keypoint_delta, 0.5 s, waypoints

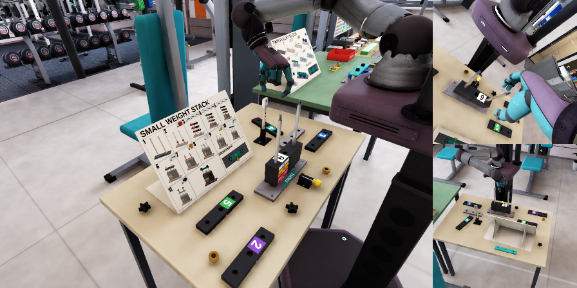R 165 299 733, -3 100 -8, 75 -3 -66, 56, tips 15 12 124, 23 82 125, 6 82 126, -10 40 66, -21 39 59. Base. Camera 640, -3 56 83, 100 5 0

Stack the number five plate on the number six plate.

R490497489496501504504501497t500497500i500503500m500503500r500500500l500500500 B500500500
